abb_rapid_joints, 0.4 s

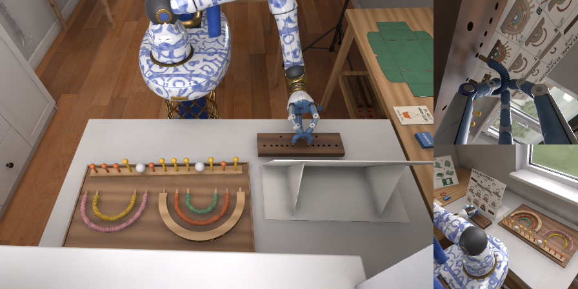R joints -102 75 -21 92 -77 64 164, 343 457 96, 99 2 -14, 14 -1 99, 13, tips 0 -18 147, 11 6 145, -11 6 145. Torso joints 566. Base. Camera 939 229 836, -59 -6 -81, -4 100 -4
MoveAbsJ [-102.2,75.1,-21.0,92.5,-77.1,63.7,163.7], vmax, fine, tool0;
g_MoveTo 13.0;
Set_thumb [0.0,-17.8,146.8];
Set_index [11.4,6.0,145.1];
Set_middle [-11.3,6.1,145.3];
Set_torso [565.9];
Set_base [0.0,0.0,0.0];

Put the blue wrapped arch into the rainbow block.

MoveAbsJ [-102.1,76.1,-20.9,91.9,-77.0,63.7,164.1], vmax, fine, tool0;
g_MoveTo 0.0;
Set_thumb [0.0,-5.7,141.3];
Set_index [9.3,-1.0,142.4];
Set_middle [-7.7,-2.2,141.8];
Set_base [0.1,-0.1,0.0];
